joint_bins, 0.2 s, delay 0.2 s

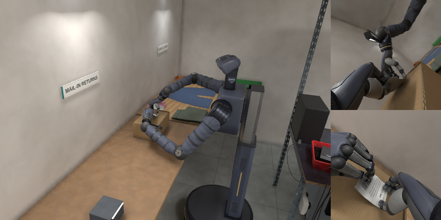R joints 94 31 -99 98 57 -70 76, 603 -85 943, -2 0 -100, 100 0 -2, 30, tips 15 24 124, 21 69 125, 4 70 125, -12 70 122, -27 72 109. L joints 33 16 -24 81 113 -51 -87, 604 -8 963, 37 -79 -49, 0 53 -85, 0, tips 15 -39 124, 20 -50 126, 4 -50 125, -13 -48 121, -28 -49 109. Torso joints 665. Base. Camera -47 1505 1742, 30 -86 -41, -94 -34 3

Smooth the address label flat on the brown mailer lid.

127 128 128 128 127 128 128 80 128 128 128 128 128 128 128 128 128 128 128 128 128 128 128 128 128 128 128 128 128 128 1 128 128 128 128 128 128 128 128 128 128 128 128 128 128 128 128 128 128 128
